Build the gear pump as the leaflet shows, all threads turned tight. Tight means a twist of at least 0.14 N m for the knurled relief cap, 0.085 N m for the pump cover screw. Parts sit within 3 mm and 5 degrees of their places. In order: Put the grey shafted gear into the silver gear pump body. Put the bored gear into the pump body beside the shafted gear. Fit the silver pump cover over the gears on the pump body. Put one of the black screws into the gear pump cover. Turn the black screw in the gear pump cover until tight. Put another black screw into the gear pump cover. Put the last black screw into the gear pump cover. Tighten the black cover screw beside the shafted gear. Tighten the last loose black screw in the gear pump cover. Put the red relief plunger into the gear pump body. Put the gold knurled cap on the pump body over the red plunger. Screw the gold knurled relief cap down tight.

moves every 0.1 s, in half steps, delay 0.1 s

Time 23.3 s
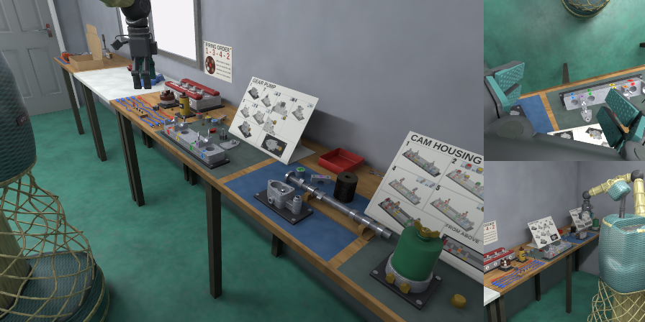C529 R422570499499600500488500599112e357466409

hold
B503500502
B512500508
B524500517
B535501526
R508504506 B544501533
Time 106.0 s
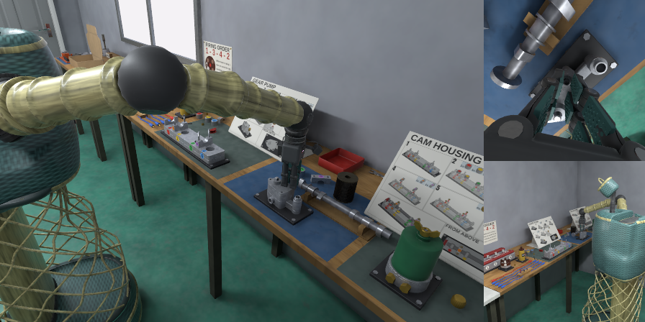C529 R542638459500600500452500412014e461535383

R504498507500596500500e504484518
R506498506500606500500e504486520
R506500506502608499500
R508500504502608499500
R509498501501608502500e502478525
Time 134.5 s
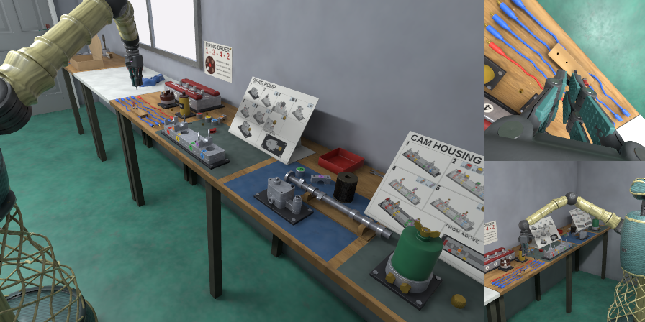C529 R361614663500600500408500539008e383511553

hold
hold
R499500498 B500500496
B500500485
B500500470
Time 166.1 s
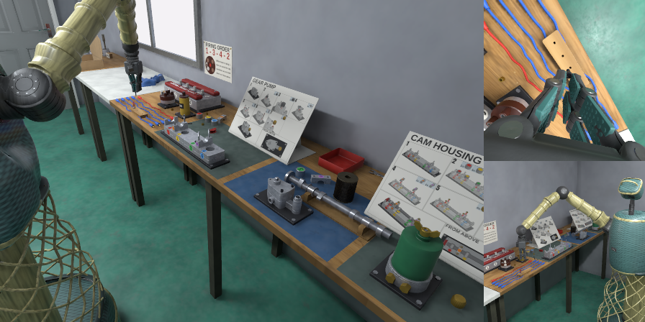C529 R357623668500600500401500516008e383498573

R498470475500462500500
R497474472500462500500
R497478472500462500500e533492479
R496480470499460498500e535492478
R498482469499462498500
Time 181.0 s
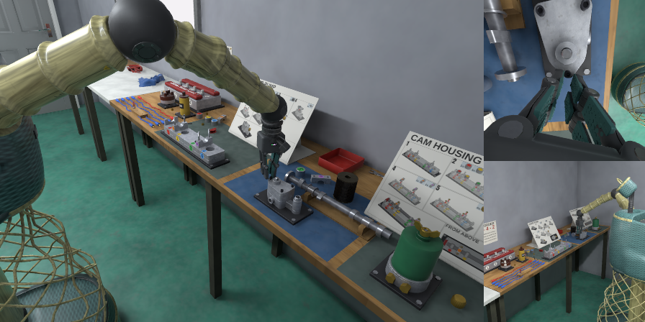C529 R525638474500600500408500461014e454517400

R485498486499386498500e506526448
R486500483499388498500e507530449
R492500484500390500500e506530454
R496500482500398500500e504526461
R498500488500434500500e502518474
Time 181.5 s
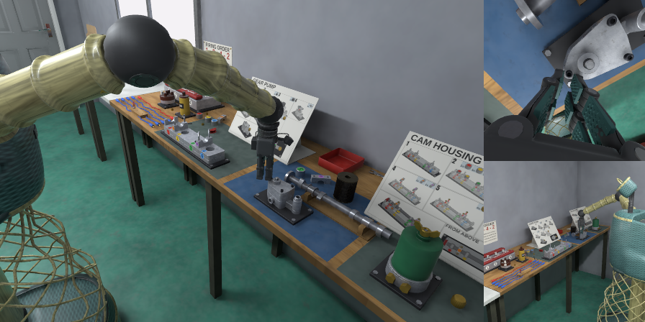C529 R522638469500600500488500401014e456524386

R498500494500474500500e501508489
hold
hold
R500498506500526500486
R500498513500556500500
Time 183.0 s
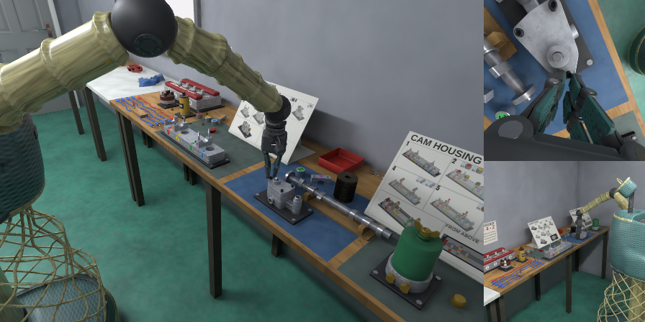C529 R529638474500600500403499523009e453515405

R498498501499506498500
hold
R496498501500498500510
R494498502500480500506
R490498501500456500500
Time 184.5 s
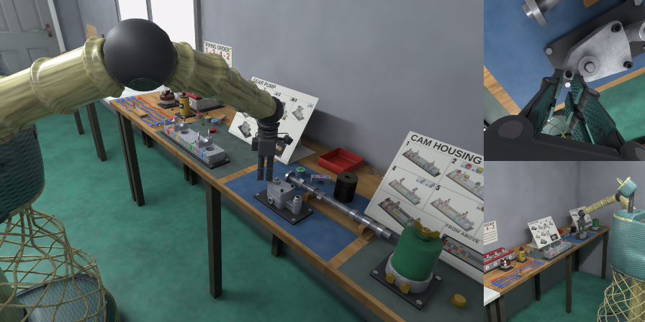C529 R522638469500600500498500400015e456525385

hold
hold
R500498500
hold
hold
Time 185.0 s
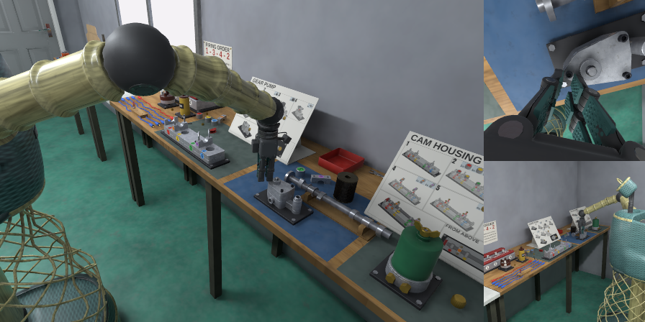C529 R522638468500600500509500400015e456527383

hold
R500498500
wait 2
R499498504500526500485
R499498511500554500500
R501498516500580500500e498480532
R506498517500600500500e496476539
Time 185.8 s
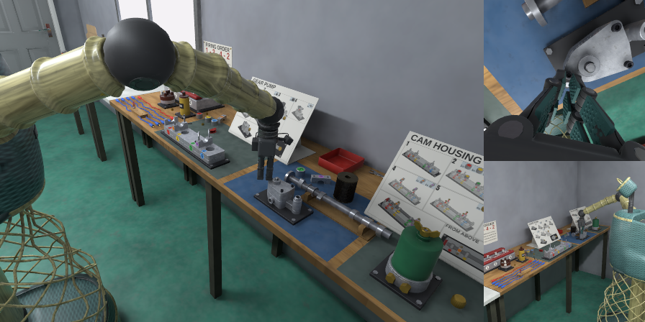C529 R522638470499600500482500402009e456525385

R510498518500608500500e496474546
R513498515500612500500e495474550
R516498511500614500500e493474551
R518498509500616500500e492474553
R518498503500612500500e492474551
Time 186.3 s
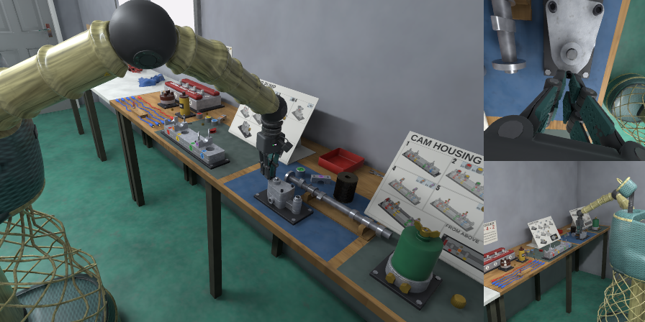C529 R526638474499600501406500466008e455519397

R518498498498606501500e490478547
R512498498497574499500e492484534
R504498499497530499500e495490516
hold
hold
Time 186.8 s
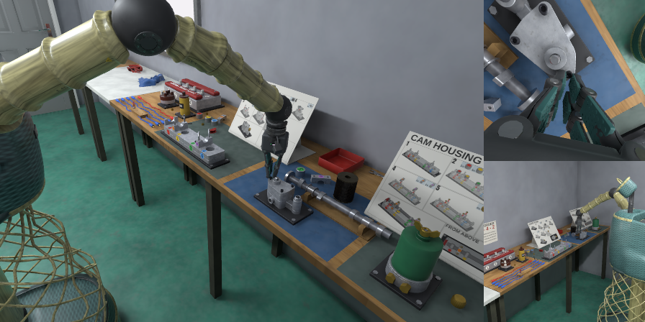C529 R529637474500600501404499529008e453515406

R494498500499474498510
R487498500499444498506
R483498499500416500500
R480500498500394500500e509526451
R481502494500386500500e509528444
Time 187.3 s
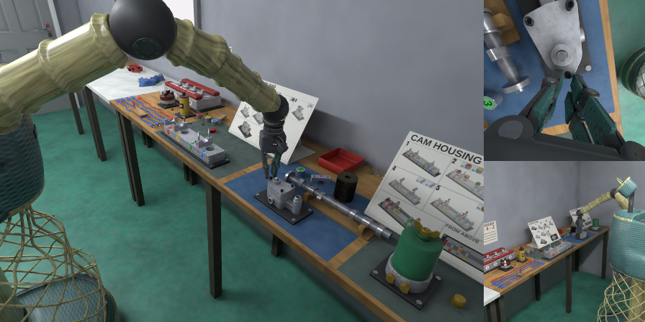C529 R526637474500600500402500482014e454516402

R482500489499386498500e508528447
R485498486499388498500e507526449
R486500483500390500500e505528452
R492500484500394500500e505526456
R494500483500398500500e504526461
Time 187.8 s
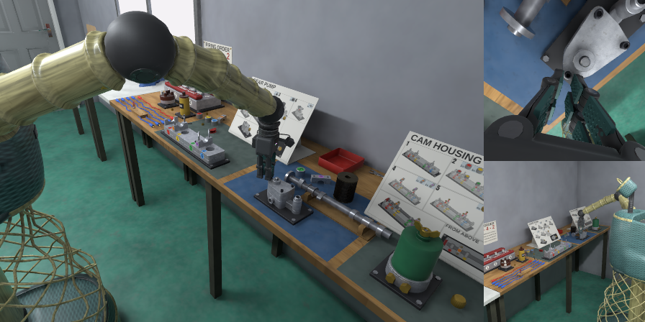C529 R522638470500600500467500405014e455523388

R498500488500430500500e504520473
R498500494500470500500e503510489
hold
R501498502499500498500
hold
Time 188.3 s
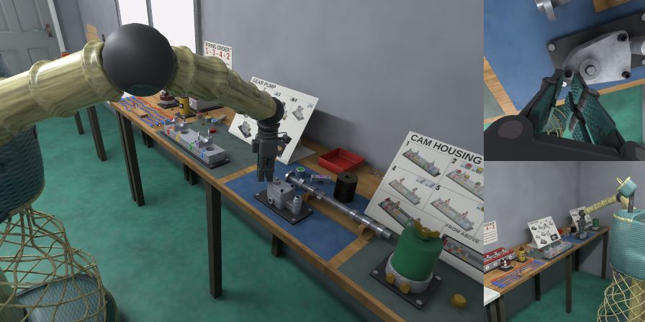C529 R522638468499600500509500400014e456527382

R501498502500502500486
R501498504500518500500
R501498508500544500500
R502498514500572500500e498484526
R506498517500594500500e497480537
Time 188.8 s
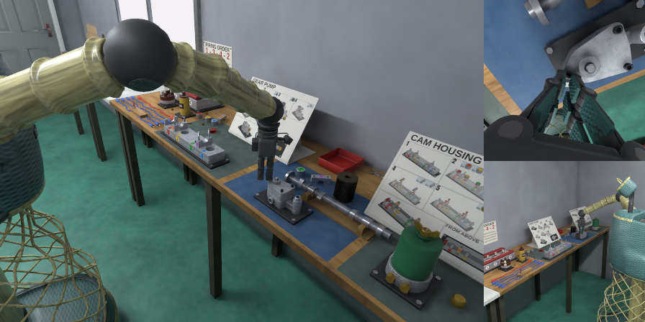C529 R522638469500600500486500401008e456525384

R508498518500606500500e495474544
R511498515500612500500e495472548
R514498512500616500500e493472551
R518498509500618500500e492474551
R518498505500616500500e492474551
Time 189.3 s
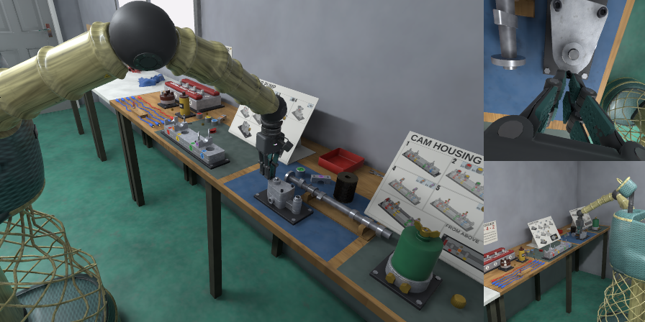C529 R525638474499600500409499460008e455519396

R519498500499608498500e490476547
R514498498497584499500
R506498498497542499500
R499498498499512498500
hold
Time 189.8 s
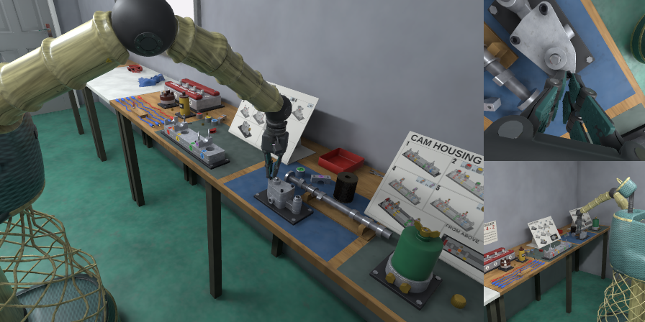C529 R529637474500600500404500529008e453515406

hold
R494498500498474501510
R488498502498444501506
R483498499498414501500
R480500498500394500500e509524451
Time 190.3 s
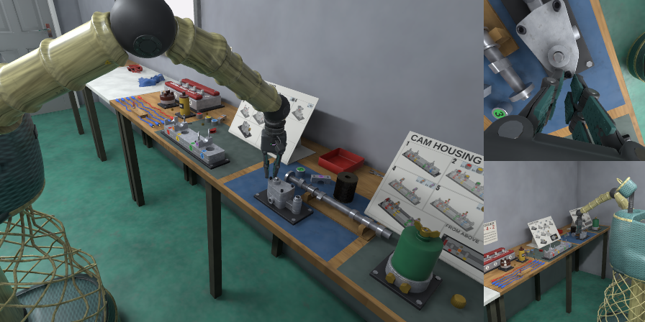C529 R527637474500600500400500502014e453515404

R481500494500386500500e509528444
R482500489500386500500e508528447
R485500486500388500500e507526449
R487500485499392498500e505526452
R492500484499394498500e504528454
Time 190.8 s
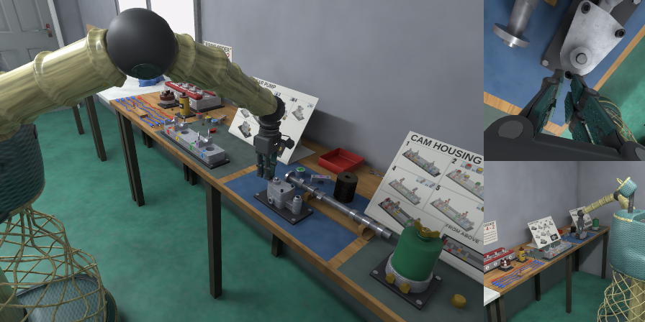C529 R523638471500600500449500414014e455522391

R494500483500398500500e504528461
R498500488500428500500e504520473
R501500496500470500500
hold
hold
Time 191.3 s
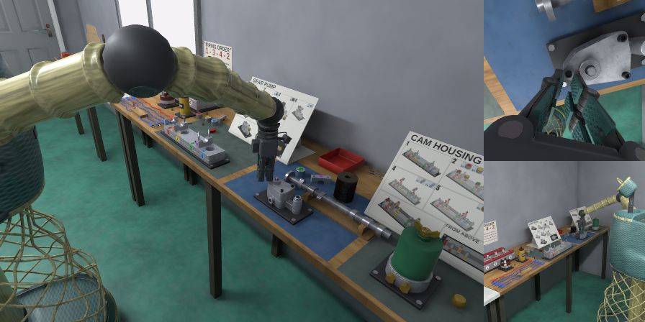C529 R522638468500600500509500400014e456527382

R500498506500526500486
R501498510500556500500
R503498516500582500500
R504498518500598500500e496476539
R508498518500608500500e495476542
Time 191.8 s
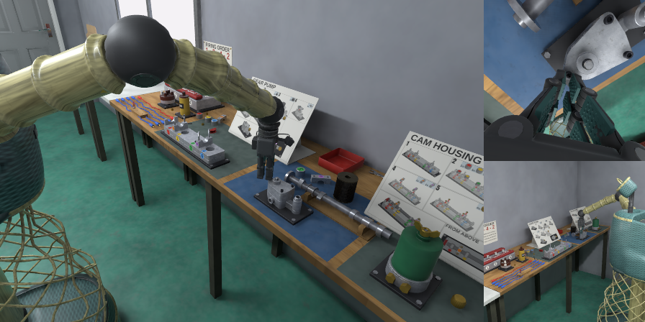C529 R522638471499600500464500407009e456524387

R511498515500612500500e494474546
R514498512500616500500e493474549
R518498509500618500500
R518498505500612500500
R517498501500604500500
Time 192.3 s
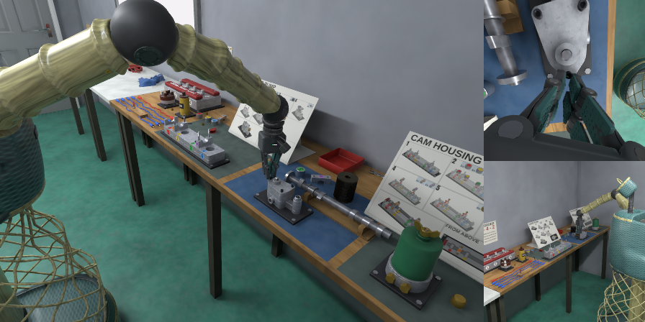C529 R527638474499600501401499487009e454518399

R512498498499572498500
R504498499499532498500
hold
hold
R494498500498472501510e506508485
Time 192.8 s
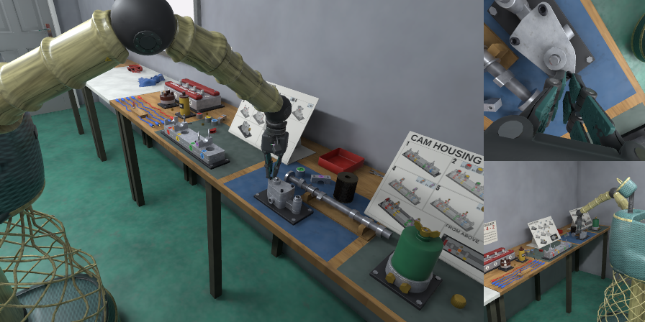C529 R529638474500600501405500530009e453514406

R488498502498444501506
R483498499500416500500
R480500498499394498500e507522451
R479500494499386498500e508526447
R482500491500386500500e508530449
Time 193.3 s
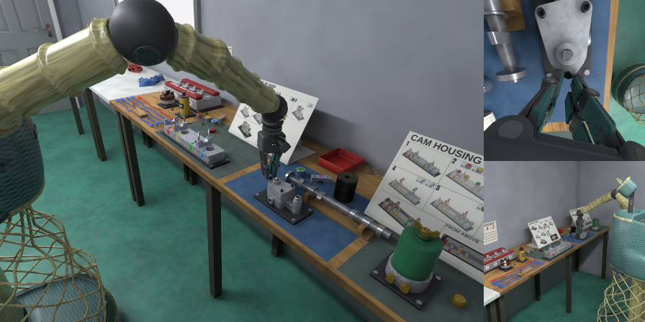C529 R525637474500600500408500461015e454518399

R487500487500388500500e507528451
R489500485500390500500e505528452
R492498482500394500500e505526456
R494500483499398498500e504526461
R498500488499428498500
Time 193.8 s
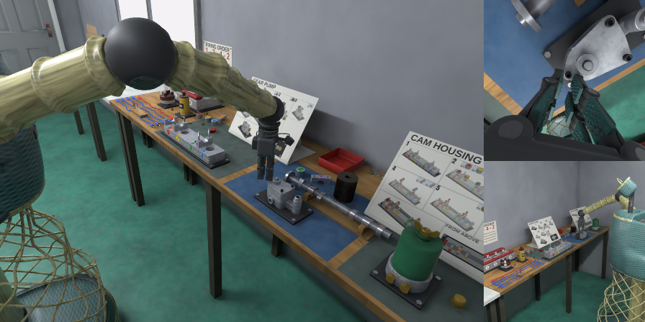C529 R522637469500600500486500401015e456525386

R499500496500470500500
hold
hold
R502498506500526500485
R501498510500556500500
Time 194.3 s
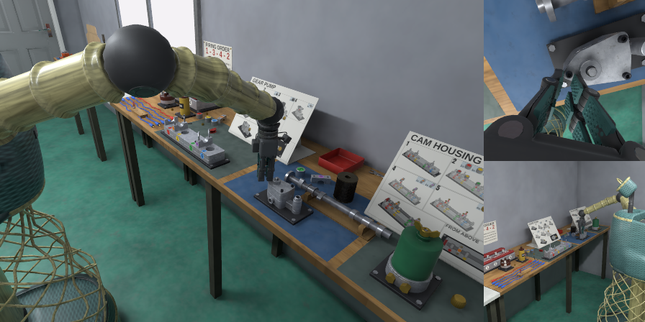C529 R522638469500600500507500400014e456527382

R501498516500582500500e497480530
R504498518500598500500e497478537
R508498518501608502500e495476544
R512498517501612502500e495474548
R515498514500614500500e493474549
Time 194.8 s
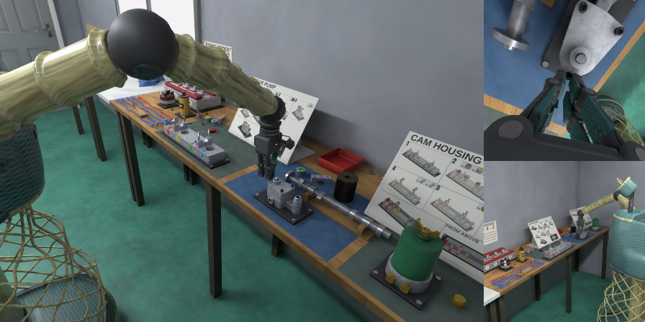C529 R524638472499600500429499430009e456522391

R516498510499616498500e491472549
R518498505499612498500
R517498501500606500500
R513498500500572500500
R504498501499530498500
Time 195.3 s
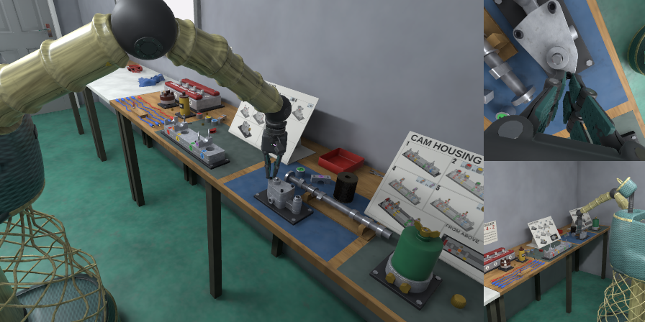C529 R529638474499600501403499523009e454516404

hold
hold
R494498502500474500510
R489498504500444500506
R484500501499414498500e508520460
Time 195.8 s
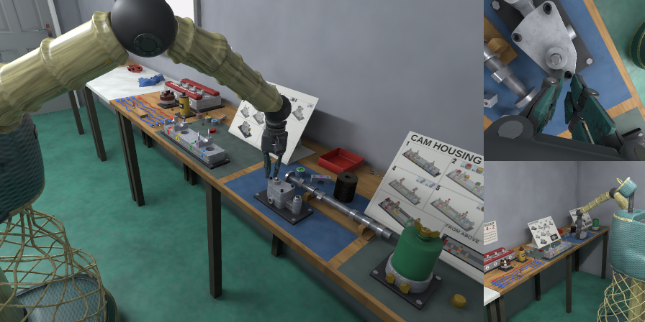C529 R528637474500600500401500517019e453515405

R480500498499392498500e510526448
R480500492500384500500e508526447
R482500489500386500500e507526451
R485500486499390498500e507528451
R489498485499392498500e506526454
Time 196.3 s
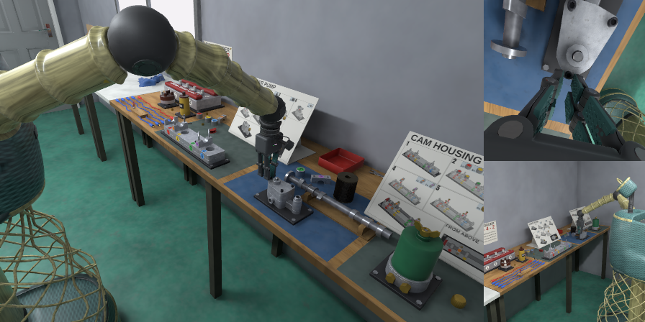C529 R523638472500600500433500426015e455521393

R492500484500394500500e505528456
R496502482500398500500e504528461
R498500488500428500500e502518474
R499498496500468500500e501508489
hold
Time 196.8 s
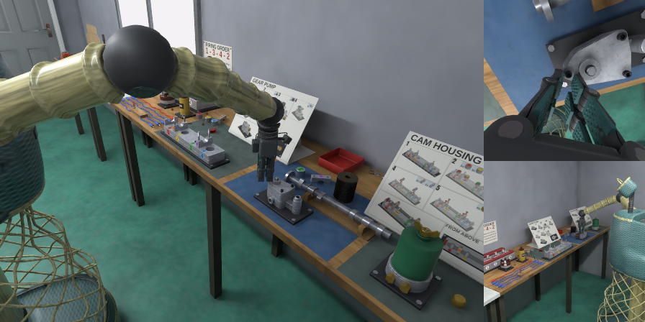C529 R522638468499600500508500400015e456528382

hold
R502498506500528500485
R501498510500556500500
R501498516500582500500e497478530
R504498518500598500500e497478537
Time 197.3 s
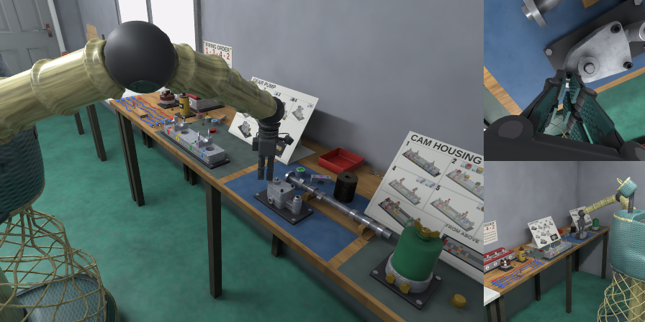C529 R522638470499600500482500402008e456526385

R508498518500608500500e495474544
R512498517500612500500e495474548
R515498514500614500500e495476548
R518498509500616500500
R518498505500614500500
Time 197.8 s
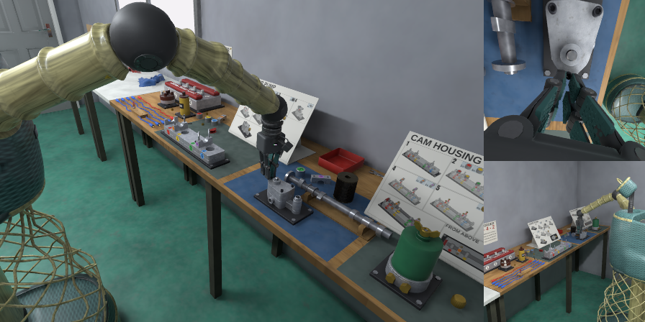C529 R526638474499600500406499466008e455520396

R517498501499606498500
R513498500499572498500
R504498501499530498500
hold
hold
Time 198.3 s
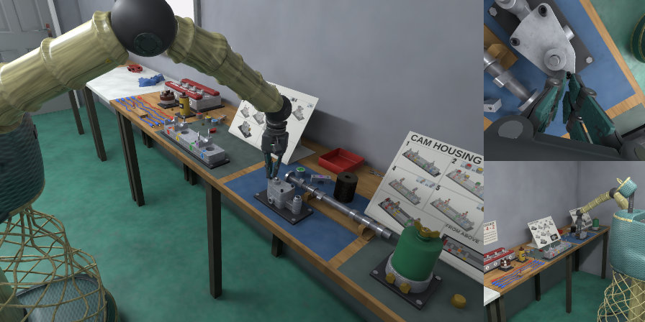C529 R529637474500600500405500530008e453515406

R494498502500474500510
R489498504500444500506e508514472
R484500501500414500500e509522457
R482502495499392498500e509524451
R480500492499386498500e508526449
